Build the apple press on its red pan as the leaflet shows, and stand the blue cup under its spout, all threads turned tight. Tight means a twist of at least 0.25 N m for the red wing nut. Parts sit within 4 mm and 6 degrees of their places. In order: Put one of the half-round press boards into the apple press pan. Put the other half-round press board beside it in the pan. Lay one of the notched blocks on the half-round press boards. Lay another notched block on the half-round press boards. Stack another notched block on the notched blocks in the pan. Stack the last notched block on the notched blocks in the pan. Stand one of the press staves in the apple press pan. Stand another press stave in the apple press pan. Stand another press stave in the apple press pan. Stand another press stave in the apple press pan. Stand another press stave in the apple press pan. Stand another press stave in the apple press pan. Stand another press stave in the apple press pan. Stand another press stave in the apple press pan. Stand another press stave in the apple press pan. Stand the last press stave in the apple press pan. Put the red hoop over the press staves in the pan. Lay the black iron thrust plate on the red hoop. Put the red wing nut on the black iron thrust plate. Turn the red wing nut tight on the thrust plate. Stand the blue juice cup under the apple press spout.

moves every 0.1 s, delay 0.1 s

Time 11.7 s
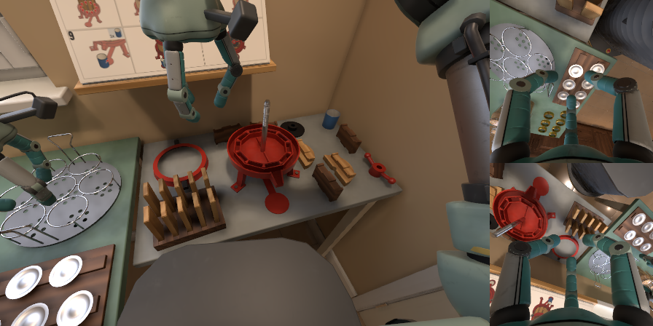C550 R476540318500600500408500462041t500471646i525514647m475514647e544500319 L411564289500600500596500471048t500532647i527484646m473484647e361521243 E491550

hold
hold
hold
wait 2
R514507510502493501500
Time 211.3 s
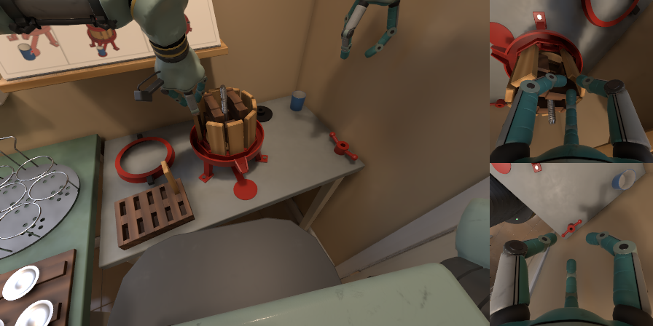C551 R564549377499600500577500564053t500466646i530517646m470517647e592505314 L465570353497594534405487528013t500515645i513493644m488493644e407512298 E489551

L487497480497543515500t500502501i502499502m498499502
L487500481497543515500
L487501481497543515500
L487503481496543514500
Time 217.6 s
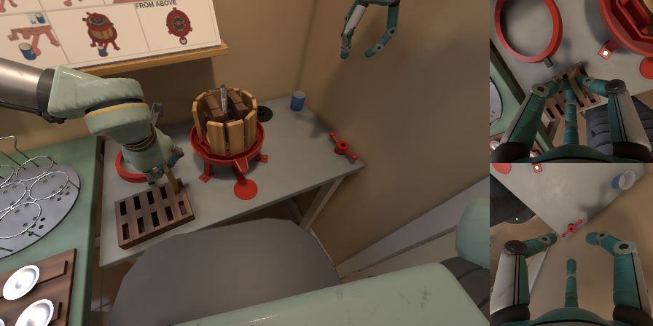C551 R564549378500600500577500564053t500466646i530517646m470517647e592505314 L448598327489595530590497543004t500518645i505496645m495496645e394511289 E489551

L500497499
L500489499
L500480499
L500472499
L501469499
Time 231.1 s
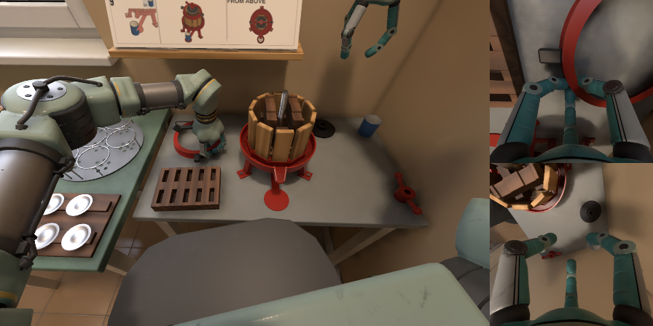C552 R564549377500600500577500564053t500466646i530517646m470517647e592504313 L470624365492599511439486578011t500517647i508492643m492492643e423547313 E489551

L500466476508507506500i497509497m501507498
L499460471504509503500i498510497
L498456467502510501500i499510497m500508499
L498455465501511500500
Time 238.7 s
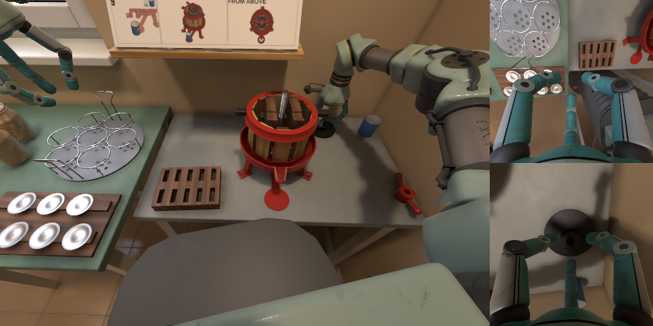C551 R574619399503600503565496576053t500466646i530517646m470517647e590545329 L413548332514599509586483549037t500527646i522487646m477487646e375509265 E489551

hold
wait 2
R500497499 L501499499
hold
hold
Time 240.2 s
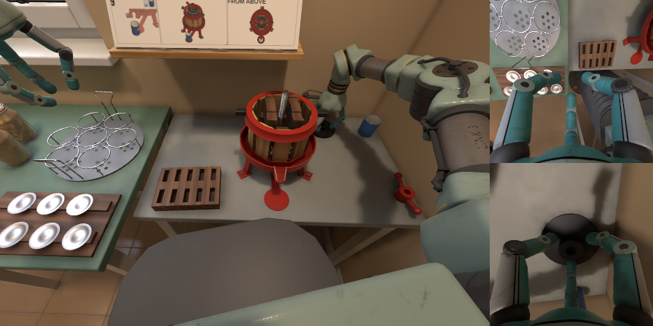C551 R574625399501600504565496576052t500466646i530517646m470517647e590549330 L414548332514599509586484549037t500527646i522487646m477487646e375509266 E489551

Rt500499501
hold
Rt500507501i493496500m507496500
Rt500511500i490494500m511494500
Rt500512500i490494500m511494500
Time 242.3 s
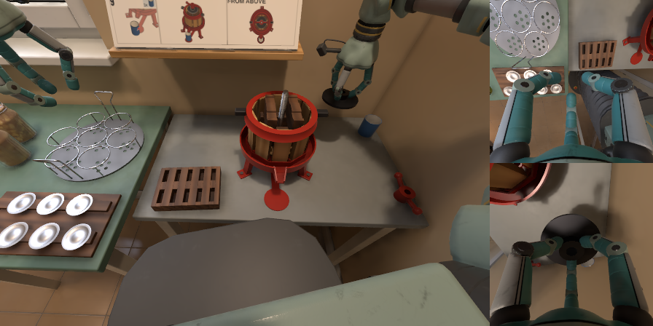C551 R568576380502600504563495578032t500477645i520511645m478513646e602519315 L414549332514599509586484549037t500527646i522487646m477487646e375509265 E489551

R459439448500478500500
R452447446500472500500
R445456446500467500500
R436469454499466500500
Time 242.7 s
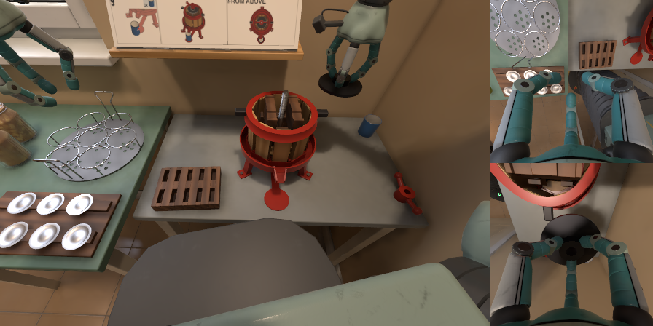C551 R554558363501600505539495592032t500477645i520511645m478513646e602508310 L414548332514599509586484549037t500527646i522487646m477487646e375509265 E489551

R427483469499467500500
R426497487499473500500
R433506503499480500500
R451507509499488501500
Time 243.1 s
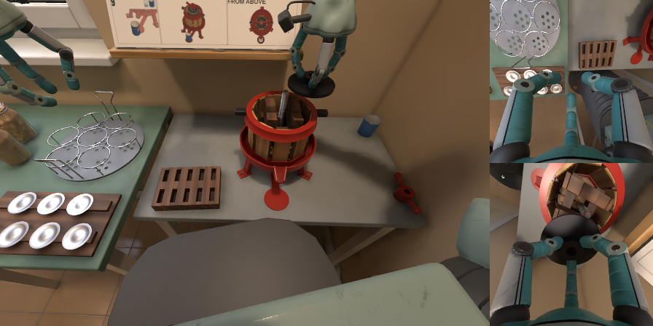C551 R531555356501600505506495600032t500477645i520511645m478513646e589504315 L414549332514599509586484549037t500527646i522487646m477487646e376509266 E489551

R473504507500495501500
hold
Rt500528484i465482473m536477471 L502498497500500500500
hold
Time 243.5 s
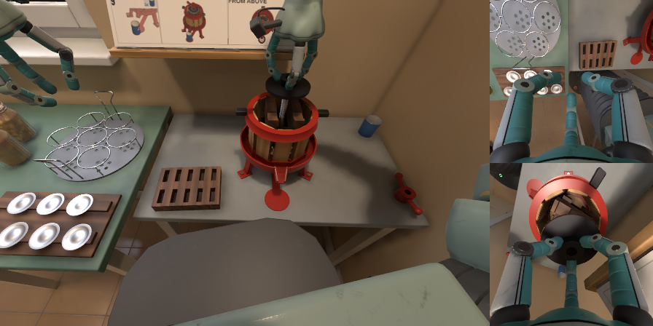C551 R524557358500600504502496600032t500477645i520511645m478513646e584504318 L414549332514599509586484549037t500527646i522487646m477487646e376509265 E489551

hold
hold
hold
R500497500
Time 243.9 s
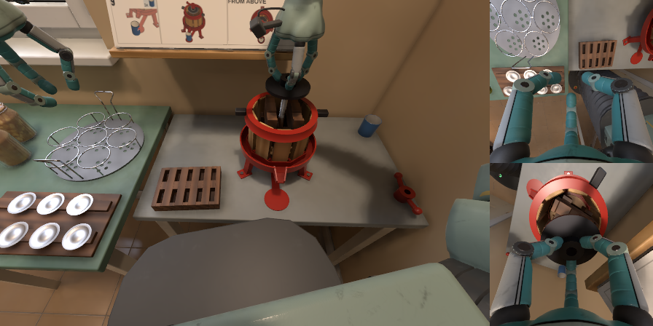C551 R524557358500600504502496600032t500477645i520512645m478513646e584504318 L414549332514599509586484549037t500527646i522487646m477487646e376509265 E489551

R501497500
hold
R501498499
hold
hold
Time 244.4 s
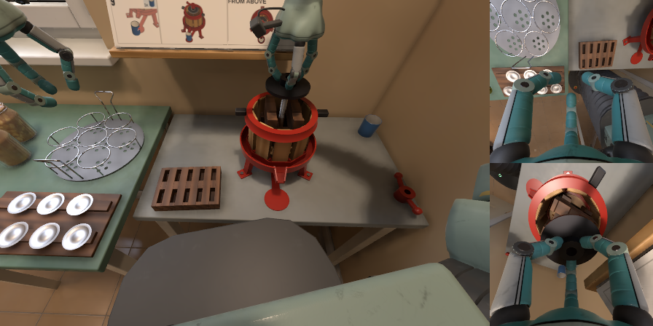C551 R524557358500600504502496600032t500477645i520512645m478513646e584504318 L414549332514599509586484549037t500527646i522487646m477487646e376509265 E489551

hold
R500499497
R499502496500500499500
R499507496
R499511497
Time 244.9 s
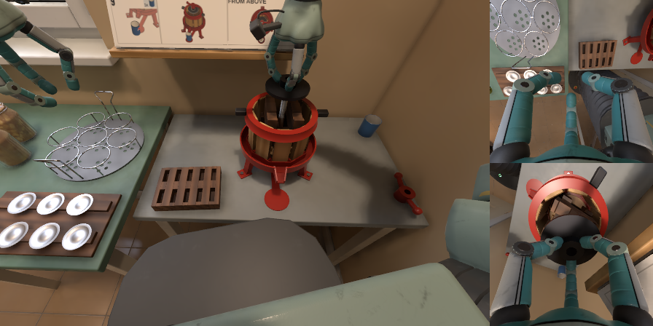C551 R524559358500600504502496600032t500477645i520512645m478513646e584505318 L414549332514599509586484549037t500527646i522487646m477487646e376509265 E489551

R500514498
R500514498
R501515498
R501514498
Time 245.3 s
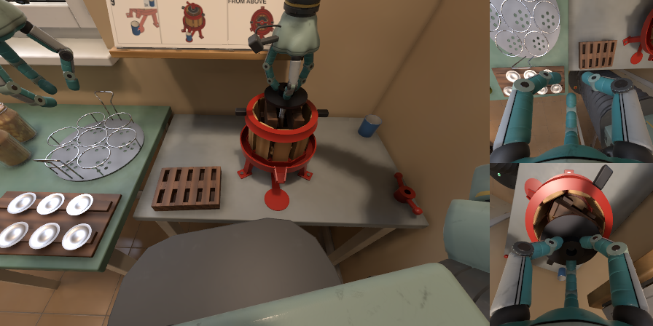C551 R523565358501600504502496600032t500477645i520512645m478513646e585508320 L414549332514599509586484549037t500527646i522487646m477487646e376509265 E489551

R501514499
R500513499
R500509499
hold
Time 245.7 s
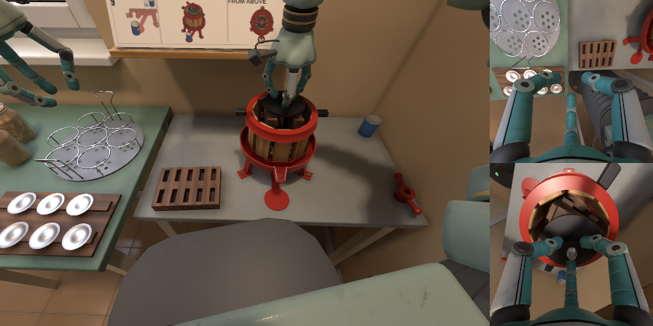C551 R523570358500600504502496600032t500477645i520512645m478513646e585511321 L414549332514599509586484549037t500527646i522487646m477487646e376509265 E489551

hold
Rt500527484i466481474m537478470
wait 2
R500499498t500515494i481489490m521487489
Rt500501500i499500500m500500501
Rt500499500i501501500m499501500
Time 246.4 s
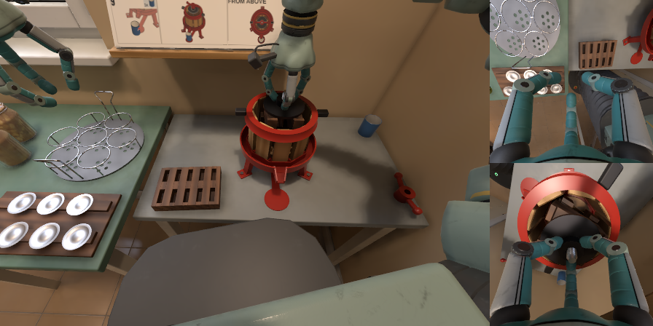C551 R523570358500600504502496600035t500476646i521512646m476514647e585511321 L414549332514599509586484549037t500527646i522487646m477487646e376509265 E489551

Rt500497500i502501500m498501500
R501500499t500497499i502501499m498501499
Rt500493500i506503500m495502499
Rt500491501i507504501m494503500
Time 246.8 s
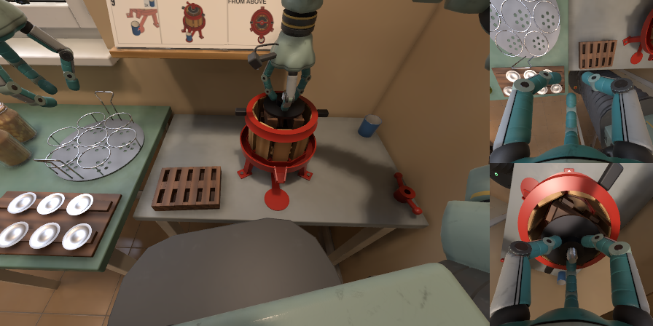C551 R523570358500600504502496600041t500473645i524514645m474515646e585511322 L414549332514599509586484549037t500527646i522487646m477487646e376509266 E489551

Rt500491502m496502500
Rt500492502
Rt500493501
R501494499500503500500t500494501
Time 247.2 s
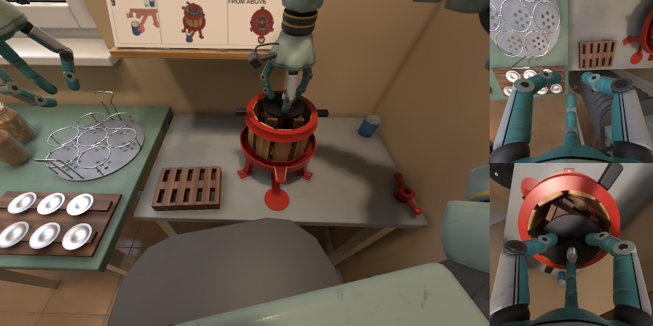C551 R523570358500600504502496600053t500465646i529517646m470517646e585511322 L414549332514599509586484549037t500527646i522487646m477487646e376509266 E489551

R500482499500508501500t500495501
R496475495501514500500t500498501i501500500
R489476487502519499500t500503500
R481486478503522498500t500504500
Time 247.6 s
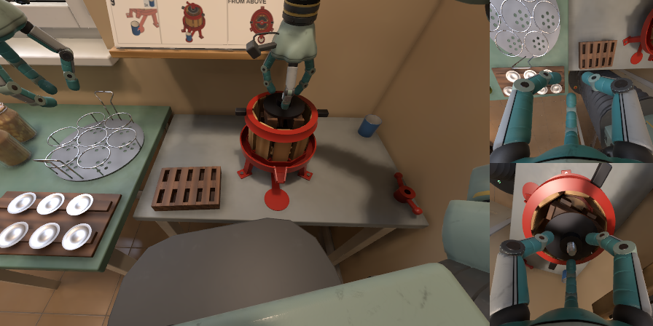C551 R522564357501600505515495599055t500462647i530517646m470517646e584508320 L414549332514599509586484549037t500527646i522487646m477487646e376509265 E489551

R475497472504524497500
R471504469505524497500t500502500
R470508468506524496500
R470509467506523497500
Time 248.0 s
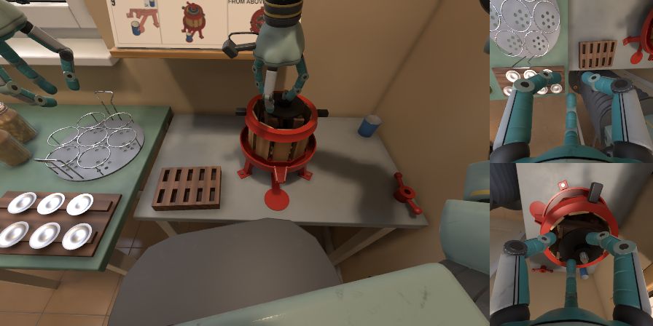C551 R513564348507599509540489591053t500465647i530517646m470517646e577505321 L414549332514599509586484549037t500527646i522487646m477487646e376509266 E489551

R470509467506523497500
R472513469506522498500
R475522473506520498500 L501498499
R483530481505515499500
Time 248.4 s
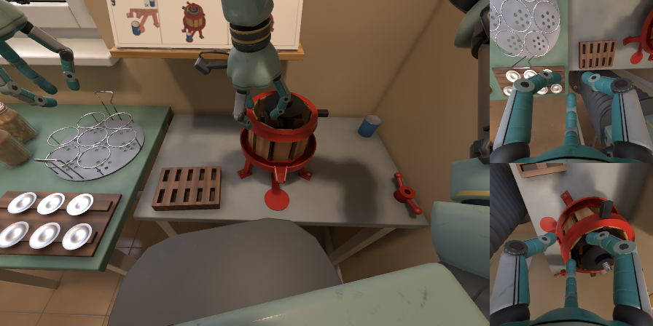C551 R504569338513598514561481577053t500465647i530517646m470517646e566504324 L414549332514599509586483549037t500527646i522487646m477487646e376509266 E489551

R493534490
R502528500501504500500
R508517505
R509506506
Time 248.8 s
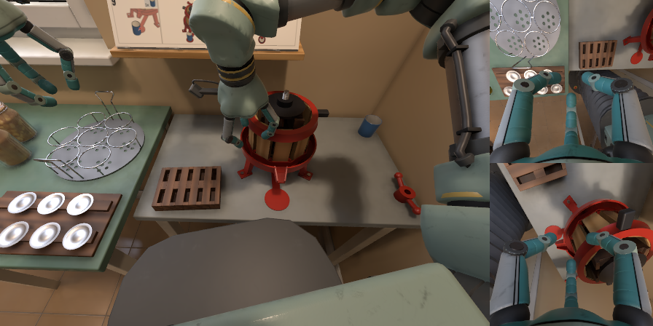C551 R503579336515598515567479571053t500465647i530517646m470517646e563509327 L414549332514599509586483549037t500527646i522487646m477487646e376509266 E489551

R507500505
R505498503
hold
hold
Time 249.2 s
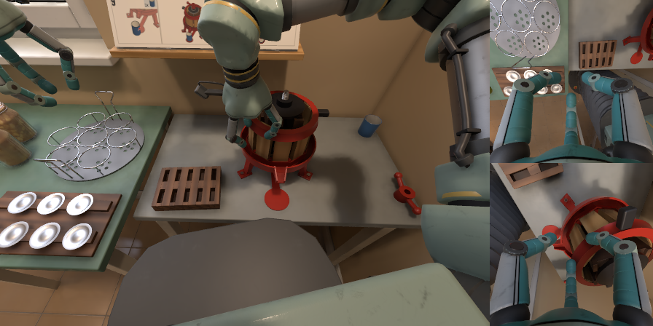C551 R504579338515598515567479571053t500465647i530517646m470517646e565510327 L414549332514599509586483549037t500527646i522487646m477487646e376509266 E489551

hold
Rm501501500
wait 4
R502499499
hold
hold
R496490493m500501501
R490481487
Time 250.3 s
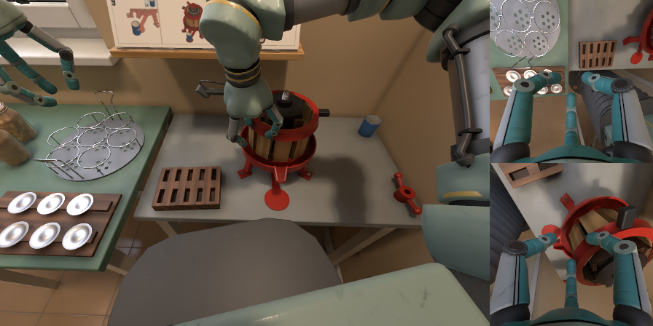C551 R504579338515598515567479571053t500465647i530517646m470517646e565509327 L414549332514599509586483549037t500527646i522487646m477487646e376509266 E489551

R487471484
R489470486
R493477491m500499499
hold
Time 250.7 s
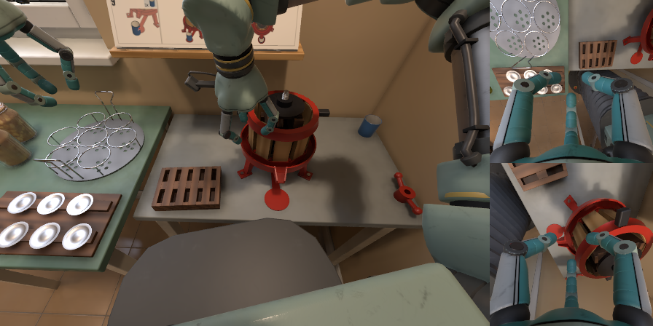C551 R501571333515598515567479571053t500465647i530517646m470518647e562504324 L414549332514599509586483549037t500527646i522487646m477487646e376509266 E489551

hold
hold
hold
hold
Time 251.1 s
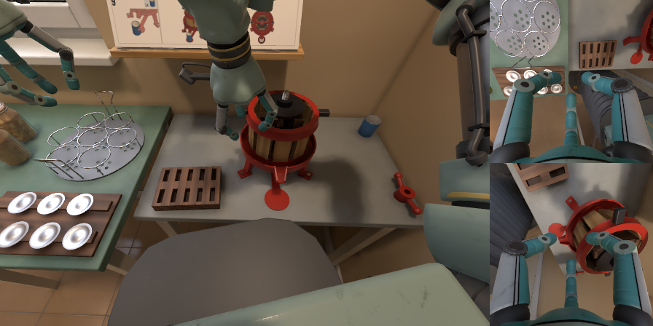C551 R500569333515598515567479571053t500465647i530517646m470517646e561503324 L414549332514599509586484549037t500527646i522487646m477487646e376509266 E489551

B499504496
B497515485
B495531468
B494545454
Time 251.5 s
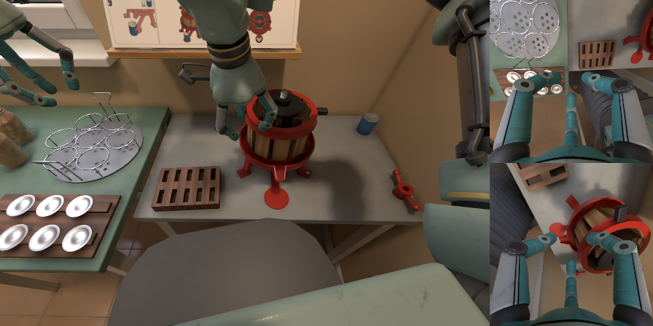C552 R499569333514598515567480571053t500465647i530517646m470517646e559503323 L414548332513599509586484549037t500527646i522487646m477487646e374509265 E489551

B493553447
B493553447
B494546453
B496533466
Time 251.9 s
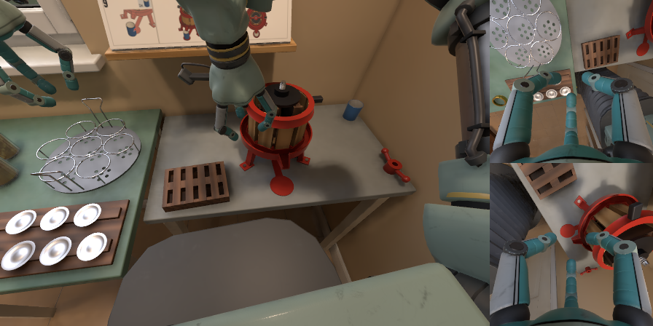C551 R500569333515598515567478571053t500465647i530517646m470517646e563503325 L414549332514599509585483549037t500527646i522487646m477487646e378509267 E489551

B498516483
hold
hold
hold
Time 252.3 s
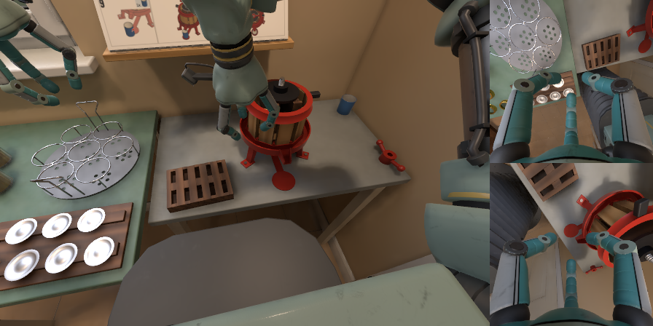C551 R501569333514598515567479571053t500465647i530517646m470517646e562503324 L415549332514599509586484549037t500527646i522487646m477487646e376509266 E489551

hold
hold
hold
hold
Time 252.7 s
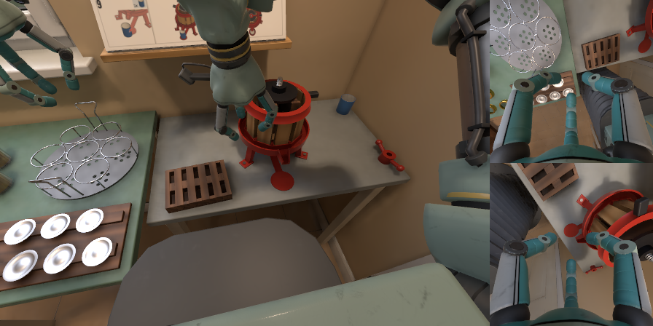C551 R500569333515598515567479571053t500465647i530517646m470517646e562503324 L414549332514599509586483549037t500527646i522487646m477487646e376509266 E489551

hold
R521503501499507499500t500499499i501501500m499501500
R540507503498515497500
R563512507499522494500t500499500
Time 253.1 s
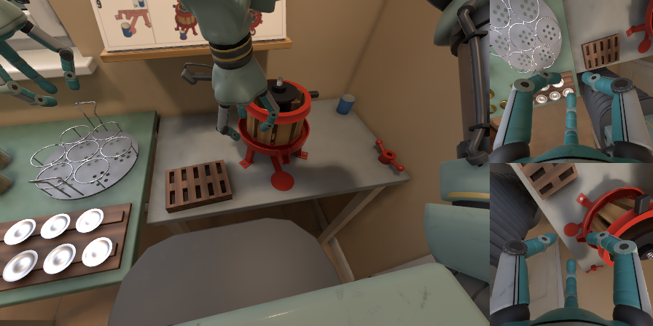C551 R505570333517598513571479567054t500465646i531517646m470517646e565504324 L414549332514599509586483549037t500527646i522487646m477487646e376509266 E489551

R575514510501524492500
R581516512502523491500
R582517513501520491500
R581520514499516492500
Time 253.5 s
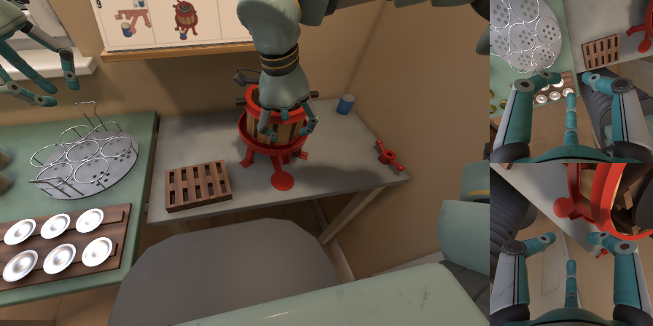C551 R530576337528596508584471546055t500464647i531518646m469518646e582506321 L414549332514599509586483549037t500527646i522487646m477487646e376509266 E489551

R580523516497512494500
R579526518495510496500
R579527520494509498500
R578528522493508500500
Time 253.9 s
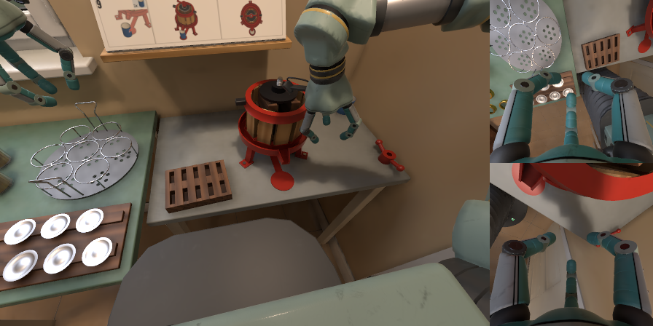C551 R560585344534594498588469535055t500464647i531518646m469518646e599513315 L414549332514599509586483549037t500527646i522487646m477487646e376509266 E489551

R577529523493507502500e542533484
R576530523492507503500e538541487
R576532523492508504500e533543489
R576534523492509504500e525541492
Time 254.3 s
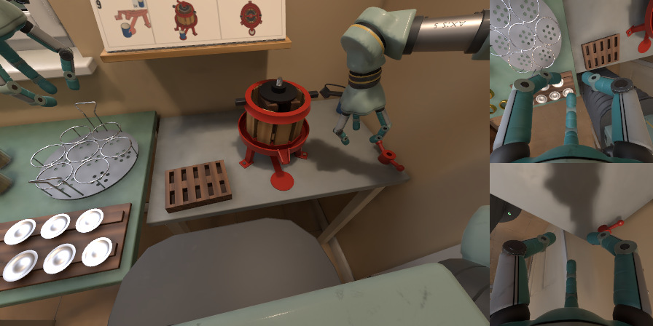C551 R582594351530595487592475531055t500464647i531518646m469518646e613525309 L414549332514599509586484549037t500527646i522487646m477487646e375509266 E489551

R575535522493509504500e517537496
R573538520494508503500e510531499
R570540517495508503500
R561540512497506502500
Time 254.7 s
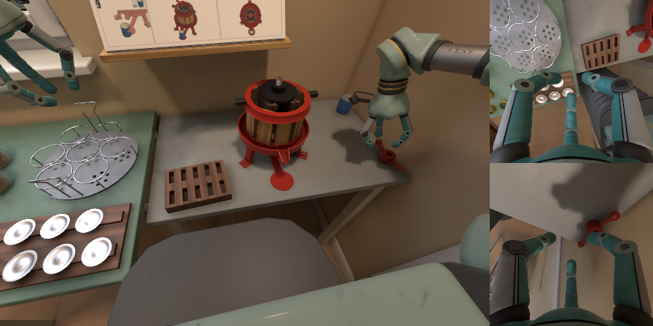C551 R606607358523594476596482523055t500464647i531518646m469518646e618536308 L414549332514599509586484549037t500527646i522487646m477487646e375509266 E489551

R549536507498504501500
R530524503500502500500
R514511501 L499499498
hold
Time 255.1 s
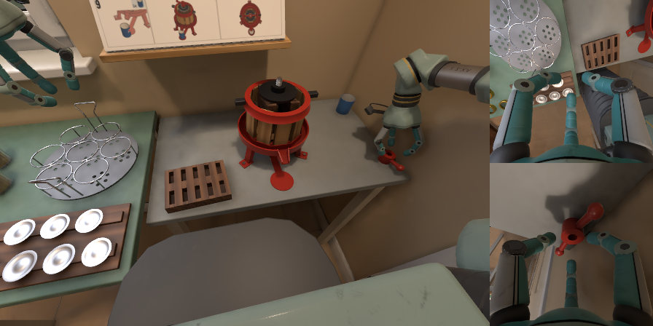C551 R619617360521594473597484519055t500464647i531518646m469518646e618542308 L414549332514599509586484549037t500527646i522487646m477487646e375509266 E489551

hold
hold
hold
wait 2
R498498499
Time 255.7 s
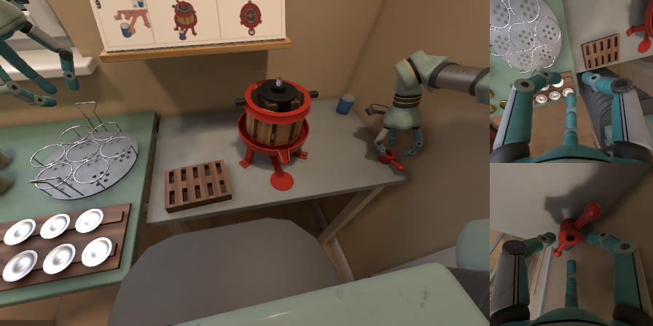C551 R619617360522594474597483519055t500464647i531518646m469518646e618542308 L414549332514599509586484549037t500527646i522487646m477487646e375509266 E489551

R497498499
hold
hold
hold
R499507498
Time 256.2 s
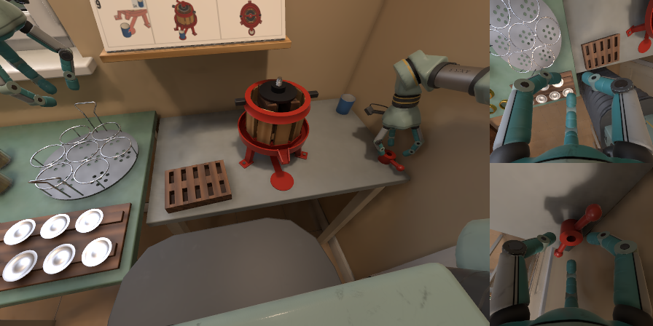C551 R619617360522594474597483519055t500464647i531518646m469518646e618542309 L414549332514599509586484549037t500527646i522487646m477487646e375509266 E489551

R498516498
R498523498
R499522499
R500514499
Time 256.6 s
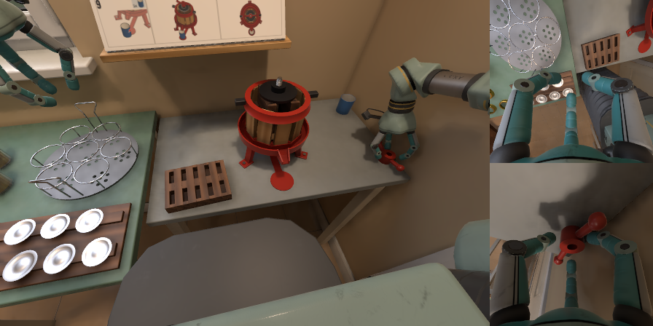C551 R619624360522594473597483519055t500464647i531518646m469518646e618545310 L414549332514599509586484549037t500527646i522487646m477487646e375509266 E489551

R500506499
R499500499
hold
hold
hold
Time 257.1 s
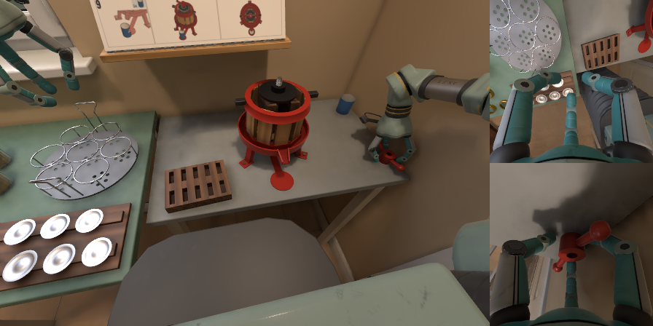C551 R619626360521594474597483519055t500464647i531518646m469518646e618546310 L414549332514599509586484549037t500527646i522487646m477487646e375509266 E489551

Rt500508500i493496500m507496500
Rt500512500i490494500m510494500
Rt500512500i490494500m510494500
Rt500505500i493496500m502499500
Rt500504498i494497497m507496497
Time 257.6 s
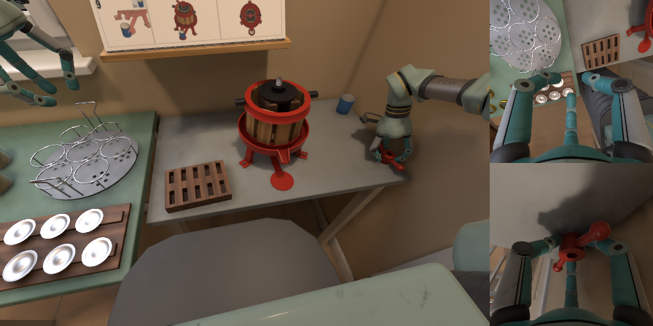C551 R619626360522594474597483519040t500474647i524514648m474515648e618546310 L414549332514599509586484549037t500527646i522487646m477487646e375509266 E489551

Rt500511494i485492492m516491492
Rt500514493i481489490m521488490
Ri482490491m519489491
R496492498500501500500m519490491
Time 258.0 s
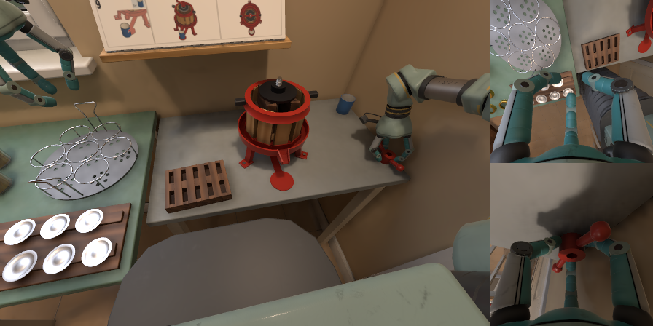C551 R619626360521594474597483519038t500475646i524513646m475514646e618546310 L414549332514599509586484549037t500527646i522487646m477487646e375509266 E489551

R490480498500503499500i482490491m520490491
R478465497500510499500i481490491
R465450497500521499500t500516493i478489489m522488489
R454441498500531500500t500518492i476487487m524487487
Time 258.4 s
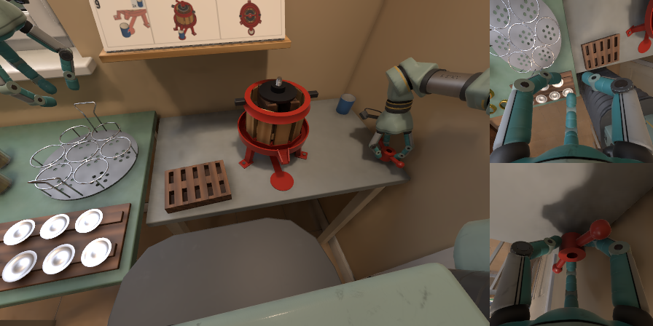C551 R613618359520594472598483510037t500475646i524513646m476514646e617542309 L414548332514599509586484549037t500527646i522487646m477487646e375509265 E489551

R449437500500539500500t500519491i474487486m526486486
R449438501499544500500
R449439503499546500500m525487487
R449440504499546501500
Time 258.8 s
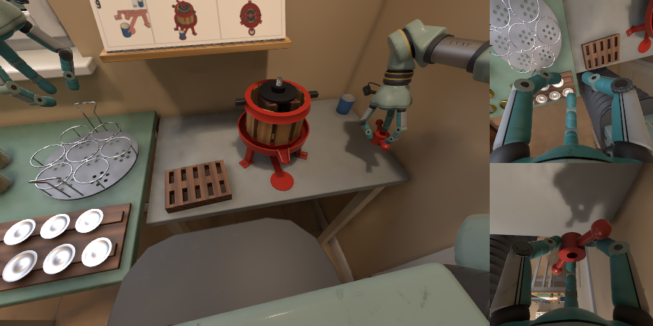C551 R596598360504594466592482464037t500475646i524513646m476513646e613534312 L414549332514599509586484549037t500527646i522487646m477487646e375509265 E489551

R447441505500545500500
R445442505500545500500
R443442505500546500500
R441444505500546500500
